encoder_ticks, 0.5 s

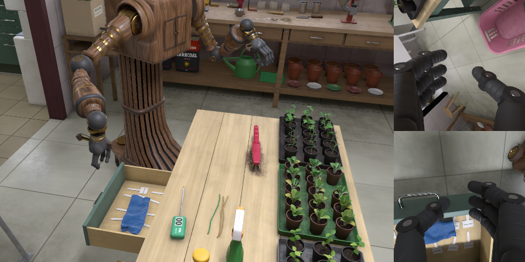R joints -7 71 63 75 -86 -142, 328 -731 808, -18 7 -98, -42 89 14, 26, tips 0 -23 145, 23 21 147, 0 21 146, -23 21 147. L joints 15 22 129 21 -104 2, 558 299 996, 60 0 -80, -78 20 -59, 37, tips 0 28 145, 23 -26 146, 0 -26 146, -23 -26 147. Torso joints 740. Camera 1383 -1513 1767, -49 69 -53, 81 59 2
1974,2850,2765,2897,1066,432,26,0,-23,145,23,21,147,0,21,146,-23,21,147,2217,2296,3513,2284,864,2072,37,0,28,145,23,-26,146,0,-26,146,-23,-26,147,740

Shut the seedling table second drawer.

1829,2842,2748,3068,1293,355,26,0,-24,145,23,21,146,0,21,146,-23,22,147,2217,2296,3512,2285,864,2072,37,0,28,145,23,-26,146,0,-26,147,-23,-26,146,740
